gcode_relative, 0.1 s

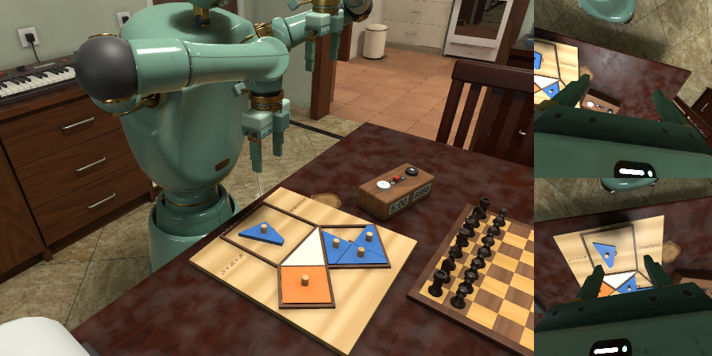R 422 -117 177, 0 0 -100, -8 100 0, 70. L 358 202 302, 0 0 -100, 0 100 0, 110. Base. Camera 869 -689 592, -52 66 -54, 79 61 -1

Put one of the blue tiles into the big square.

T1 G91 G1 X5.5 Y-11.1 Z-20.5 A0.3 B0.1 C1.4 S44.8
